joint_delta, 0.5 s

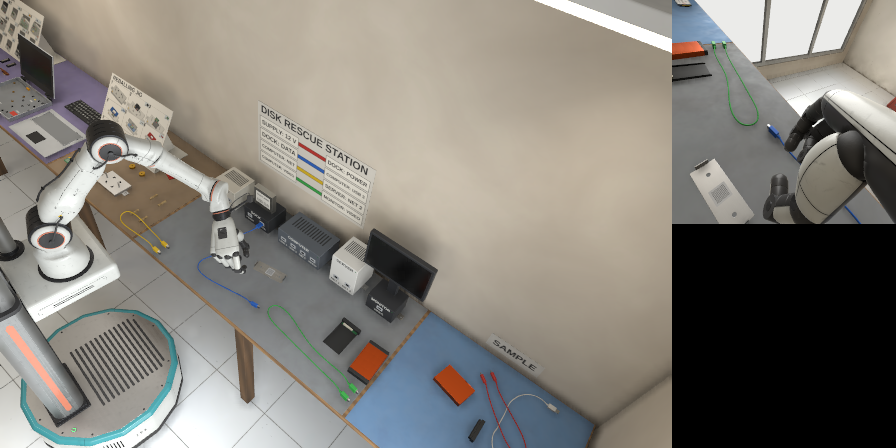R joints 17 34 107 142 -64 1, 553 -332 99, 29 -26 -92, -70 -72 -1, 21, tips 24 37 155, 24 96 156, 9 62 106, -14 57 94, -30 55 85. Torso joints 564. Base. Camera -83 -1258 1550, 52 44 -73, 72 -69 11

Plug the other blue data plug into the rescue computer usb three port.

R571545475550459566500t500500500i500500500m500501500r500500500l500501500 B500500500
